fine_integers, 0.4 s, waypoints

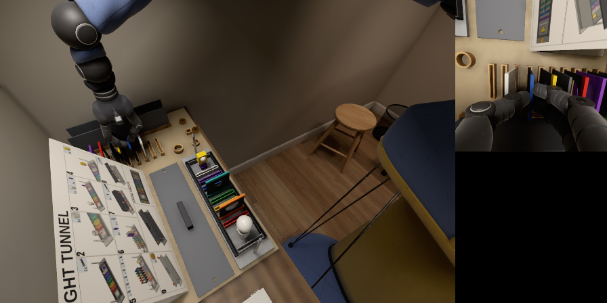R 828 -439 116, 5 2 -100, 92 38 6, 1, tips 0 -12 176, 15 11 178, -15 11 178. Base. Camera 549 94 663, -9 -62 -78, -99 13 1
82787,-43903,11621,17333,25758,690,86,0,-1229,17633,1517,1095,17805,-1517,1119,17796,0,0,0

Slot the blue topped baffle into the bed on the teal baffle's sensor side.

82808,-43929,12246,17330,25756,693,0,0,650,16718,1517,-282,17205,-1517,-310,17154,7,3,1
